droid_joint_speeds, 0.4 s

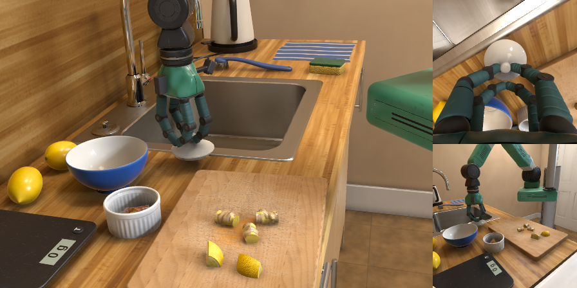R joints -54 47 93 0 39 -144, 372 433 63, 1 0 -100, -95 -32 -1, 14, tips 18 -14 146, 18 16 146, -18 7 143, -18 -4 143. Torso joints 907. Camera -474 777 459, 82 -40 -41, -46 -88 -6

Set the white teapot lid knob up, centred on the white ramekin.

[-0.25, -0.11, -0.28, 0.00, 0.39, 0.25, 1.00, 0.000, 0.000, 0.000, 0.000, 0.000, 0.000, 0.000, 0.000, 0.000, 0.000, 0.000, 0.000, 0.000]
